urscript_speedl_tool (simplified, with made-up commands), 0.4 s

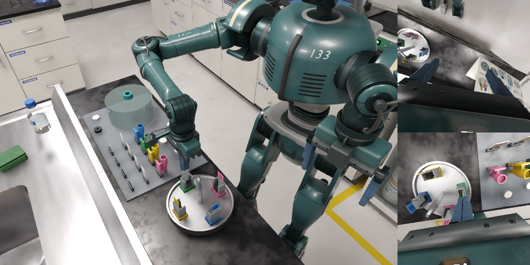R -61 674 599, -1 100 0, -56 -1 83, 0. L 248 472 375, 0 100 0, 68 0 -73, 110. Base. Camera 797, -2 67 74, 100 3 0

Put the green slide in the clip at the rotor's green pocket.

right: speedl(in_tool([0.000, 0.000, 0.026, 0.00, 0.00, 0.00]), a=5)
right: rq_move(255)
left: speedl(in_tool([0.000, 0.000, 0.000, 0.00, 0.00, 0.00]), a=5)
left: rq_move(0)
set_base([0.000, 0.000, 0.000])
